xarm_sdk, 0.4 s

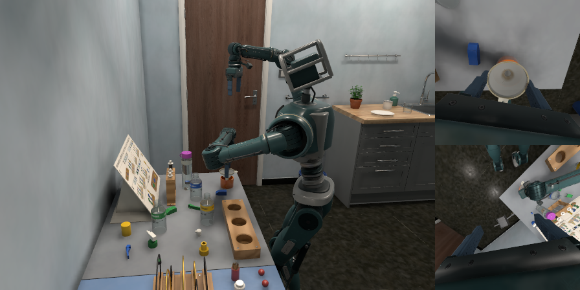R 405 -99 482, 0 0 -100, 0 100 0, 110. L 385 28 82, 1 0 -100, 27 -96 0, 76. Base. Camera -165 1419 753, 38 -87 -33, -92 -40 1
right.set_servo_cartesian([404.6, -99.2, 482.1, 180.0, 0.0, 180.0])
right.set_gripper_position(850)
left.set_servo_cartesian([384.8, 28.2, 81.8, 180.0, -0.8, 15.8])
left.set_gripper_position(586)
base.move(0.0, 0.0, 0.0)

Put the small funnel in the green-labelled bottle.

right.set_servo_cartesian([404.4, -99.1, 481.9, 180.0, 0.0, 180.0])
left.set_servo_cartesian([385.3, 28.1, 122.0, 180.0, -0.9, 15.8])
left.set_gripper_position(566)
base.move(-0.2, -0.1, 0.0)
